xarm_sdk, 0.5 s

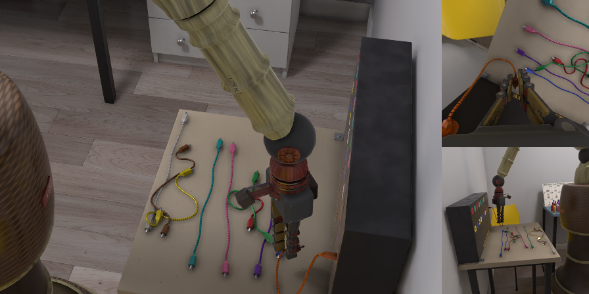R 669 -68 840, 6 -4 -100, -40 91 -6, 12. Camera 603 -798 1878, -5 68 -73, 100 7 -1
arm.set_servo_cartesian([669.1, -67.6, 840.0, -176.6, 2.2, -156.1])
arm.set_gripper_position(78)

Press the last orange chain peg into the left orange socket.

arm.set_servo_cartesian([693.2, -42.2, 936.6, -180.0, 1.7, -183.4])
arm.set_gripper_position(1)
